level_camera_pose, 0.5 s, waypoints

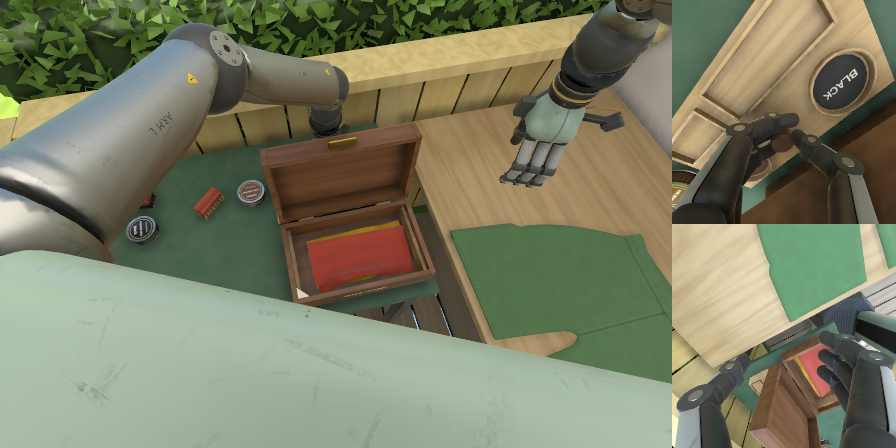R 341 495 379, 0 100 -1, -20 -1 -98, 78, tips 0 -49 145, 23 47 147, 0 47 147, -23 47 147. L -16 747 495, 4 98 -17, 81 -13 -57, 18, tips 0 16 143, 23 6 140, 0 -19 147, -23 -15 147. Base. Head 12 64. Camera 796, 0 90 44, 100 0 0
R585624345500600499480499402078t500500500i500500500m500500500r500500500 L496687374504598483581487443018t500500500i500500500m500500500r500500500 B500500500 E500500

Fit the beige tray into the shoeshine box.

L494678382505598483582486444002t500477488m500519492r500518492 E501500
